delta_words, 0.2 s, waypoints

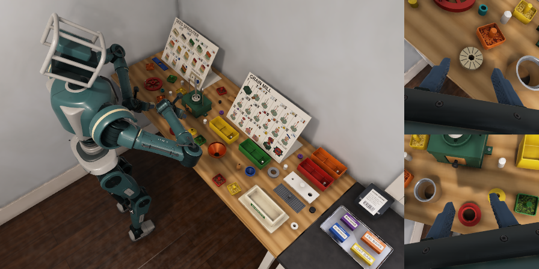R -125 1225 1075, 26 83 50, 88 0 -47, 58. L -329 1312 1226, 26 71 66, 93 0 -36, 69. Base. Camera 1371, 0 79 61, 100 0 0

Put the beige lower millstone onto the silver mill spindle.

R right 0 L right 8 down 22 away 21 tipaway 0 B500500500
